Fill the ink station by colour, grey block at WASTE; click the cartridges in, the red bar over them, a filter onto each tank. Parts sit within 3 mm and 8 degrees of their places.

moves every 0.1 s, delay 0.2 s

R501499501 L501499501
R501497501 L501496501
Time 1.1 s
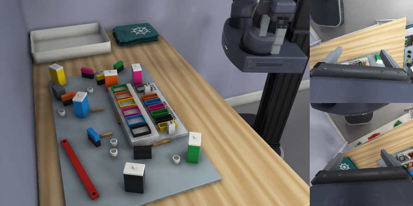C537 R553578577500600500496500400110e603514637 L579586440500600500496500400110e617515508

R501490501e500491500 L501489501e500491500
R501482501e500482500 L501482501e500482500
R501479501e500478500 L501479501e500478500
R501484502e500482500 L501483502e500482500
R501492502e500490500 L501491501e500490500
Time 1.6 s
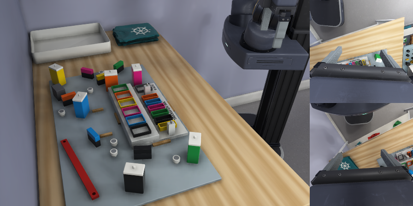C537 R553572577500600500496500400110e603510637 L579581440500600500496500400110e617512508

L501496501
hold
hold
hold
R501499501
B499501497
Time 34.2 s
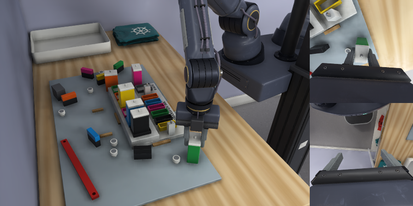C537 R582569576500600500413500451110e659505566 L527645400500600500599500484034e521536459

L500487501
L499474502500501500490
L494461509500505500500
L488454517500508501500
L480456527500511500500
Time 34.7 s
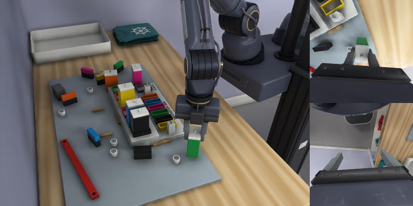C537 R582569576500600500413500451110e659505566 L526638401501600500598499482034e522533462

L474464534500513500500
L470474539501515500500
L469480540501516500500
L466485543500516500500
L466489543500516500500
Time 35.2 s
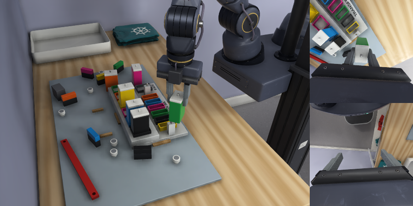C537 R582569576500600500413500451110e659505566 L513619418500600500591500459034e533518478

L466490543501516500500
L466490543501516500500
L467491543500516501500
L466492545500517501500
L466494545500517500500
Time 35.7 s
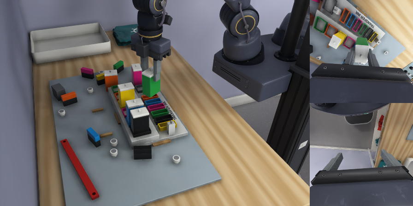C537 R582569576500600500413500451110e659505566 L494613442501600500575499433034e542511485

L466497543501516500500
L466503543501516500500
L467511542500516500500
L472523537500515501500
L477533531500513501500
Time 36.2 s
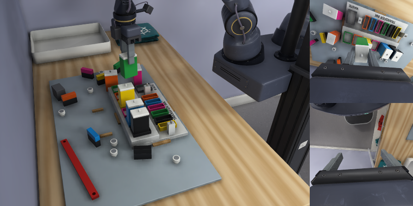C537 R582569576500600500413500451110e659505566 L475613466501600500550499413034e539512487

L486537520501508500500
L493535509501504500500
L499524502500502501500
L501512500
L502504499
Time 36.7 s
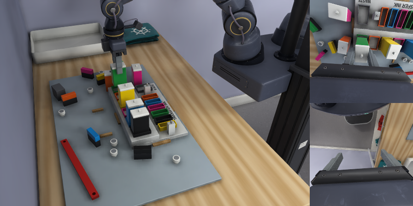C537 R582569576500600500413500451110e659505566 L466631479501600500535500406034e524520491

hold
hold
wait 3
L501501500
L501503500500500501500
L502504500
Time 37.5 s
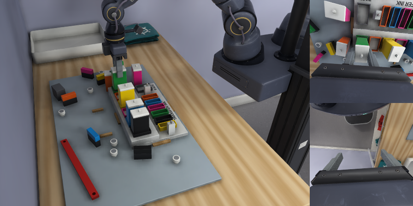C537 R582569576500600500413500451110e659505566 L466633478500600500534500406034e523522491

L502504500
L501503500
L501503499
L501502499
L501501500500500500510
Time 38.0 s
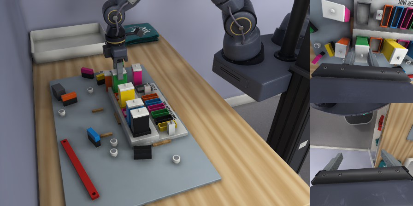C537 R582569576500600500413500451110e659505566 L466636479500600500534500406034e521522491

hold
hold
hold
hold
hold
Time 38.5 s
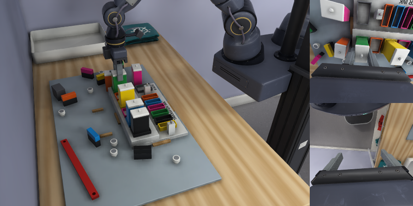C537 R582569576500600500413500451110e659505566 L466637479500600500534500406038e521523491

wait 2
L502487499
L502474501
L505463507500501500500
L510458515500503500500
L518470529500505500500
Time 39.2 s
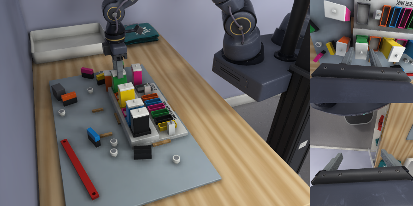C537 R582569576500600500413500451110e659505566 L466631479500600500534500406044e524521491

L524489540500505500522
L525507543500506500500
L524520539500506500500
L518528529500504500500
L511529516500502500500
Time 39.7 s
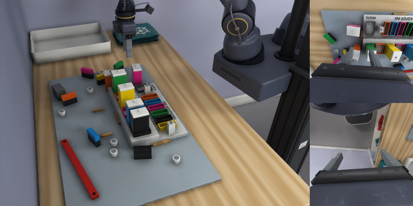C537 R582569576500600500413500451110e659505566 L476621495499600500526500404044e537513491

L506522507
L503513502501501500500
hold
L502500499500500500500
hold
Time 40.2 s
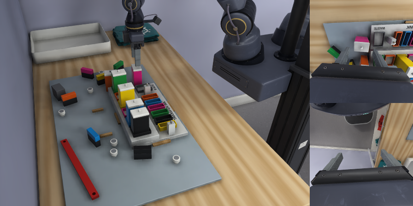C537 R582569576500600500413500451110e659505566 L481634504500600500522500402066e531515494

L501499500
L501500500
L501506500
L501514499
L501519499
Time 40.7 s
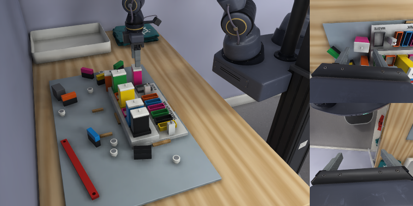C537 R582569576500600500413500451110e659505566 L481634504500600500522500402066e531516494

L502520500
L502517500
L501511500500499500478
L501504500
hold
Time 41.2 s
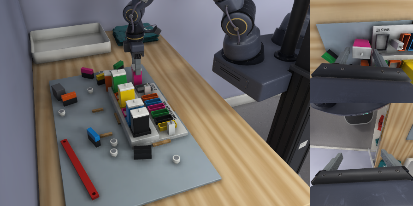C537 R582569576500600500413500451110e659505566 L481644504500600500522500402066e524520497

hold
hold
hold
L501497500
L501487500500501500490
L501473499
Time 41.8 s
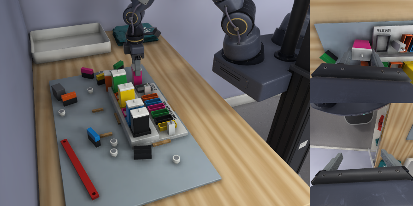C537 R582569576500600500413500451110e659505566 L481645504500600500523500403050e523521497

L501457497500504500500
L501446493500509500500
L501446481500516500500
L501454469500522500500
L500463457500528500500
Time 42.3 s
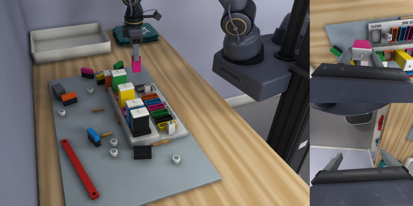C537 R582569576500600500413500451110e659505566 L481625502500600500512500401050e535513492

L500471449500532500500
L500479446500534500500
L501483443500535500500
L501487444500535500500
L501490443500536500500
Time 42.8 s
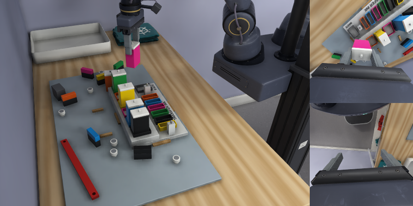C537 R582569576500600500413500451110e659505566 L480609476500600500457500410050e546509487

L500500444499536500500
L500513450499532501500
L501532464500525501500
L501546479500518500500e471519490
L502549492499511500500
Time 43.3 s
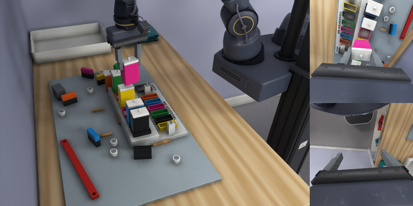C537 R582569576500600500413500451110e659505566 L479611447500600500412500452050e537513486

L502541498499506501500
L501527501
L501515501500501500500
L501505501
hold
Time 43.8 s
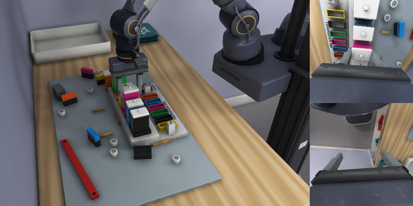C537 R582569576500600500413500451110e659505566 L479632443500600500406500466050e525522482

hold
L501499500
L501501500
L501503500
L501504501
L501504501
